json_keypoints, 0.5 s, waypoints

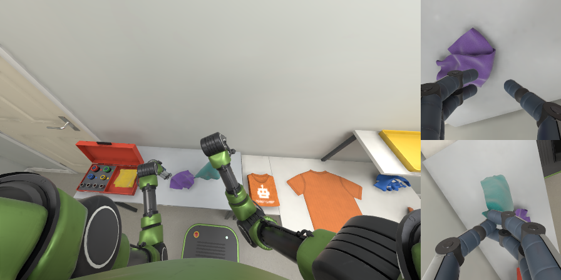R 473 8 311, 6 4 -100, -95 31 -4, 0, tips 0 -1 145, 12 4 147, -12 -1 145. L 437 313 117, 16 -26 -95, 69 72 -8, 34, tips 0 26 145, 12 -25 147, -12 -25 147. Base. Camera 106 7 951, 59 5 -81, 8 -100 0
{"right": {"points": [465.7, 2.8, 431.0, 482.1, 4.7, 311.7, 463.1, 10.9, 310.9], "thumb": [0.0, -1.3, 144.7], "index": [11.5, 4.4, 147.4], "middle": [-11.5, -1.0, 145.1]}, "left": {"points": [417.6, 345.2, 231.5, 455.7, 332.8, 115.2, 418.5, 294.1, 119.6], "thumb": [0.0, 26.1, 145.3], "index": [11.5, -24.7, 146.6], "middle": [-11.5, -25.2, 146.7]}, "base": [0.0, 0.0, 0.000]}

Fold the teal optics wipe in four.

{"right": {"points": [465.7, 3.0, 431.0, 482.1, 4.6, 311.7, 463.2, 10.9, 310.9], "thumb": [0.0, 27.5, 124.2], "index": [11.5, -21.8, 132.5], "middle": [-11.5, -20.1, 133.4]}, "left": {"points": [400.0, 325.9, 233.3, 447.6, 311.6, 120.8, 411.4, 271.4, 123.7], "thumb": [0.0, 26.2, 145.3], "index": [11.5, -25.4, 145.9], "middle": [-11.5, -24.9, 146.0]}}
